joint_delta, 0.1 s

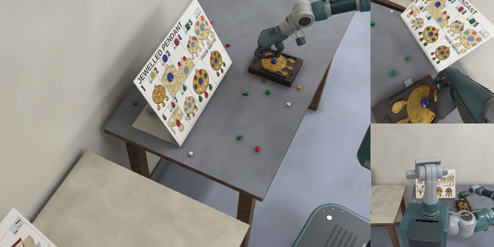R joints 94 66 -107 101 89 -39 0, 560 -237 56, -1 0 -100, 82 58 -1, 3, tips 18 34 106, 19 58 108, 7 45 63, -10 42 56, -22 42 51. Torso joints 628. Base. Camera 42 974 1471, 35 -46 -81, -83 -56 -3

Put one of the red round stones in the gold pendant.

R480509513458556503408497t500503498i501496498m500499501r500500500l500500500 B500500500
